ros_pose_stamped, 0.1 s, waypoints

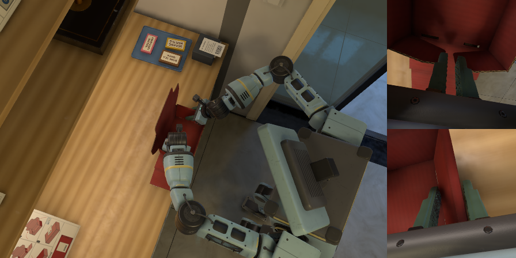R 609 -159 36, 58 10 -81, 15 -99 -1, 33. L 565 57 75, 1 0 -100, -99 -15 -1, 13. Base. Camera 392 440 1591, 10 -33 -94, -88 -47 7
right_pose: {position: {x: 0.6095, y: -0.1591, z: 0.0358}, orientation: {x: -0.948, y: -0.072, z: -0.309, w: 0.028}}
right_gripper: {position: 0.0332}
left_pose: {position: {x: 0.5652, y: 0.0570, z: 0.0748}, orientation: {x: -0.758, y: 0.652, z: -0.003, w: 0.001}}
left_gripper: {position: 0.0128}
base: {forward: 0.0000, left: 0.0000, turn_left: 0.000}

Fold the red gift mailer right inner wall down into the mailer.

right_pose: {position: {x: 0.6094, y: -0.1558, z: 0.0359}, orientation: {x: -0.949, y: -0.072, z: -0.306, w: 0.024}}
right_gripper: {position: 0.0331}
left_pose: {position: {x: 0.5653, y: 0.0571, z: 0.0743}, orientation: {x: -0.758, y: 0.652, z: -0.003, w: 0.001}}
left_gripper: {position: 0.0119}
base: {forward: -0.0002, left: -0.0003, turn_left: 0.001}
